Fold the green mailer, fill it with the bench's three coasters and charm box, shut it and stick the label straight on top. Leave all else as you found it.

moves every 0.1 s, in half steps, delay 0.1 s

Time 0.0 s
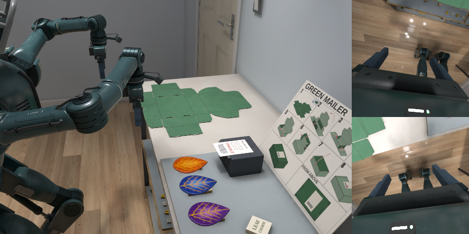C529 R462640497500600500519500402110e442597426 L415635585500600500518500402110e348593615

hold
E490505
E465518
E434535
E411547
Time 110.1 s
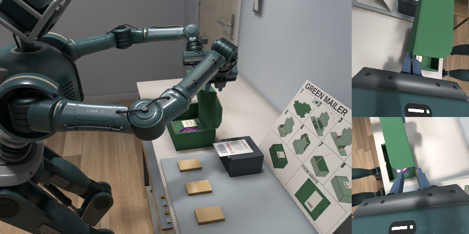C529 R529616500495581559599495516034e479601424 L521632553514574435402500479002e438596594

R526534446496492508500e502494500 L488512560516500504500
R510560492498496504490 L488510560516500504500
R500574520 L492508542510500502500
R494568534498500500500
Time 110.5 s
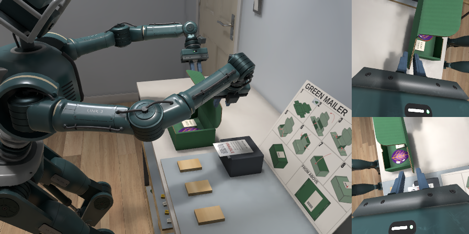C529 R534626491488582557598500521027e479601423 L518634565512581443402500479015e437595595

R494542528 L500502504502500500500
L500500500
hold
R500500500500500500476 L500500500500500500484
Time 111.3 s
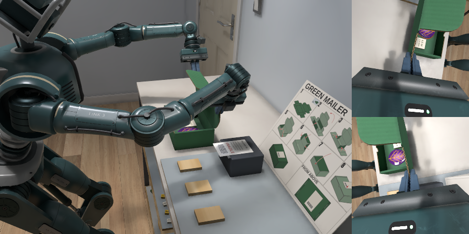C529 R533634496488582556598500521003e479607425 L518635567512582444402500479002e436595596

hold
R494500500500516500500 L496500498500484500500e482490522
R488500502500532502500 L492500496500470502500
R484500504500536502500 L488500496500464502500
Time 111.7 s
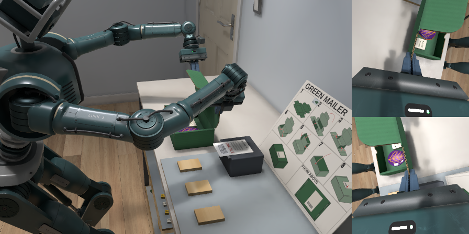C529 R532634496493582557599500513002e478608422 L518635566516582445404500471002e435594598

R486500504500536502500 L488500496500464502500
R486500506498536502500 L488500494500464502500
R486498506498536502500 L490500494500464502500
R486498506498536502500e494494478 L490500492500464502500
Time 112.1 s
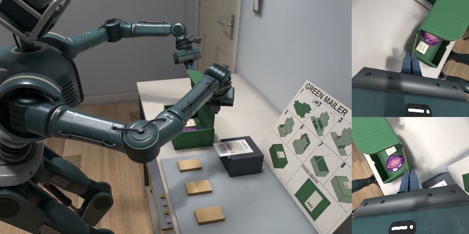C529 R529634496508582556599501485002e476610413 L515635566530582452416499446002e426592606

R486500506498536502500e494492480 L492500492502464502500
R488500506498536502500e498492490 L492500490502464502500
R490498508498536502500e500490496 L494498490500464502500
R490498508498536502500 L494500490500466502500e490474502
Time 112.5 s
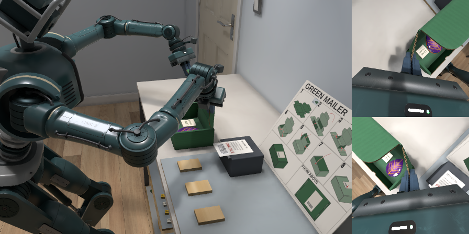C529 R526634497523582552591501458002e475610408 L513635564541583462435498424002e420589610

R490498508498536502500 L494500490500466500500
R490498508498536502500 L494500488502464500500
R490500510500536500500 L494500488502464500500
R490500510500536500500 L494500488502464498500
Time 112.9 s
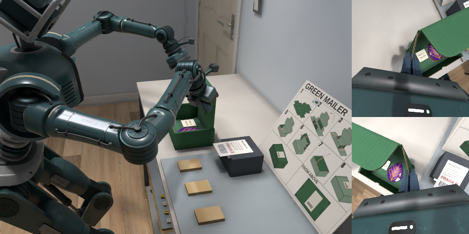C529 R524633499536583543575501434002e475608409 L512635561550583475458498409002e418584610

R490498510500536500500 L494500488502464498500
R490500510500536498500 L496500486500464498500e512476484
R490500510500536498500 L496502488500464496500e512478484
R488500510502534496500 L494502488500464494500e512482484
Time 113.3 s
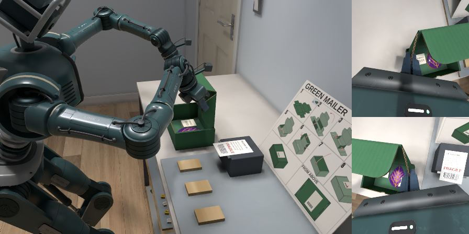C529 R522634501548582531554500416002e476607413 L510635558556582491484499401002e419579608

R488502510502534494500 L492504488500466492500e514486484
R488504508504534490500 L490506486502466488500
R486506508504534488500 L490506486502466486500
R484508506506530486500 L488510488502472482500
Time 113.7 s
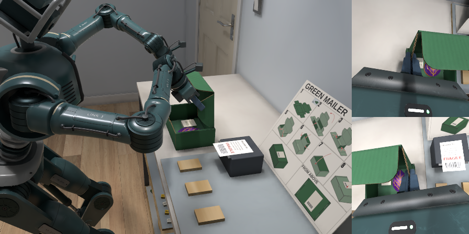C529 R519634503560578519531500405003e478607419 L508636555562578507510501401002e422576604

R482510504506524480500 L486514492502478478500
R480514500506514474500 L482518496504488472500
R478518496506504468500 L478520498506494466500
R476522494506500466500e494520486 L476524498508498464500e504530508
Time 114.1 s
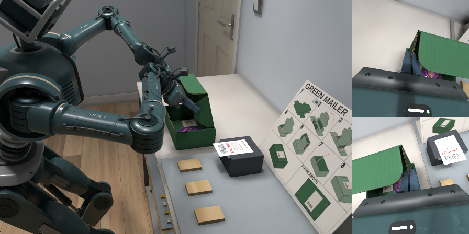C529 R515637504575565514517501401002e478610423 L505638553574565517523499403002e425578603

R478522494506502466500 L478526498508498466500e512534500
R480522496506502466500 L480528498508498466500e516544500
R482524496506502464500 L480530500508498466500
R484526496506500464500 L482532500508498464500e516570498
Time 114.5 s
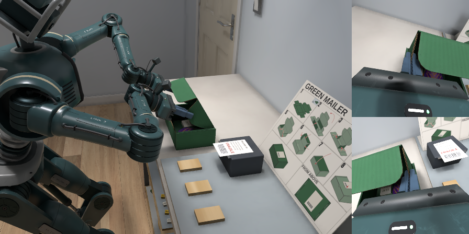C529 R510642503590541516517502402002e477616420 L500643552589541520522498403002e427586604

R486526496506500464500 L486532500506498466500e512580498
R486526498508502464500 L486534500506498466500
R486524498508502466500 L486532500506498468522e504578494
R492516498504500480500 L490522502506498482500e496556500
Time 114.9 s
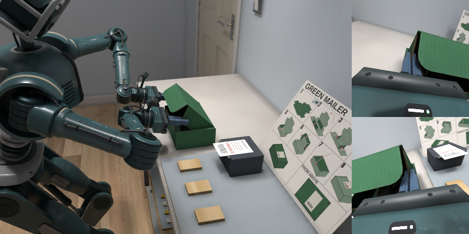C529 R507649502597515518518503402002e475623422 L497649551597514521522497402002e430601603

hold
hold
L502504500500500500500
hold
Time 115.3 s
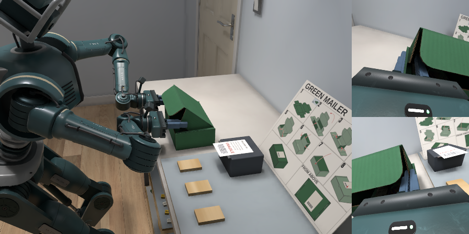C529 R506650502598510518518503402002e474626423 L496651552597509522522498403024e429608603

L494500500
L458496498e478524514
L428490502500500500540e450542534
L442474534500500500540e430512550
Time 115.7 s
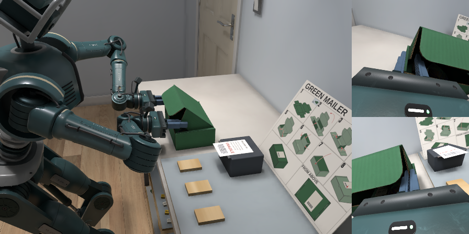C529 R506650502598510518518503402002e474626423 L490651551597509522522497403024e427611604

L476458564500500500540e420472556
L504434550500500500540e442448542
L520414520500500500540e472448520
L526412500502502502540e488450510
